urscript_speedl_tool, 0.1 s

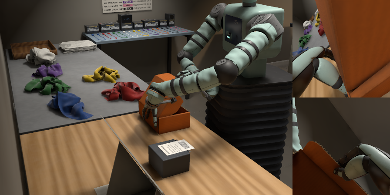R 138 483 1436, -93 9 -35, -8 -100 -4, 0, tips 13 33 103, 18 43 105, 4 43 105. L 10 645 1341, 1 100 0, 42 0 -91, 81, tips 13 11 103, 17 -90 104, 3 -90 105. Base. Camera 686, -1 37 93, 100 2 0

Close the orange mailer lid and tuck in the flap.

speedl(in_tool([0.005, -0.054, 0.010, -0.05, -0.09, 0.01]), a=5) # right
rq_move(255) # right
set_thumb([0.000, 0.000, 0.000]) # right
set_index([0.000, 0.000, 0.000]) # right
set_middle([0.000, 0.000, 0.000]) # right
speedl(in_tool([0.000, 0.000, 0.000, 0.00, 0.00, 0.00]), a=5) # left
rq_move(2) # left
set_thumb([0.000, 0.000, 0.000]) # left
set_index([0.000, 0.000, 0.000]) # left
set_middle([0.000, 0.000, 0.000]) # left
set_base([0.000, 0.000, 0.00])
